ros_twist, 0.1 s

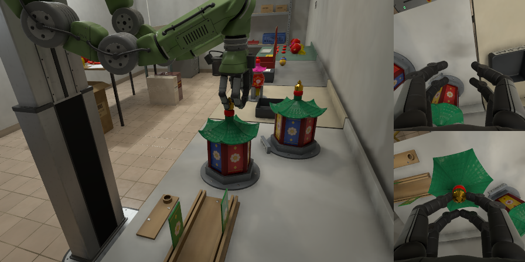R 573 -18 230, 0 0 -100, 19 98 0, 20, tips 18 -18 146, 18 18 146, -18 6 142, -18 -6 142. L 534 325 181, 7 -2 -100, 26 97 0, 44, tips 18 30 147, 18 -30 146, -18 -30 147, -18 30 147. Base. Camera 704 -679 473, -32 84 -43, 94 33 -6

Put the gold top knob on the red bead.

right_twist: {linear: {x: -0.022, y: -0.028, z: 0.000}, angular: {x: 0.00, y: 0.00, z: -2.07}}
right_gripper: {position: 0.005}
right_thumb: {thumb_x: 0.000, thumb_y: 0.000, thumb_z: 0.000}
right_index: {index_x: 0.000, index_y: 0.000, index_z: 0.000}
right_middle: {middle_x: 0.000, middle_y: 0.000, middle_z: 0.000}
right_ring: {ring_x: 0.000, ring_y: 0.000, ring_z: 0.000}
left_twist: {linear: {x: 0.000, y: 0.000, z: 0.000}, angular: {x: 0.00, y: 0.00, z: 0.00}}
left_gripper: {position: 0.044}
left_thumb: {thumb_x: 0.000, thumb_y: 0.000, thumb_z: 0.000}
left_index: {index_x: 0.000, index_y: 0.000, index_z: 0.000}
left_middle: {middle_x: 0.000, middle_y: 0.000, middle_z: 0.000}
left_ring: {ring_x: 0.000, ring_y: 0.000, ring_z: 0.000}
cmd_vel: {linear: {x: 0.000, y: 0.000}, angular: {z: 0.00}}
